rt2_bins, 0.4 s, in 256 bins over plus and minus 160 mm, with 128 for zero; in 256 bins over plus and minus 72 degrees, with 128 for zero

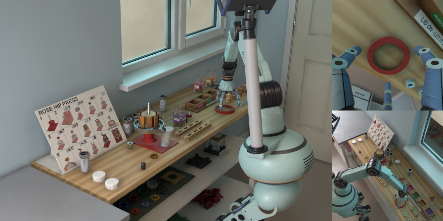R 367 -369 42, 0 1 -100, 13 -99 -1, 129, tips 0 -72 147, 63 37 147, -63 36 147. Base. Camera -818 1816 1041, 55 -74 -39, -80 -60 1

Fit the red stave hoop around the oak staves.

0 131 129 110 128 128 128 23 128 128 128 128 128 128 128 128 128 128 128 128
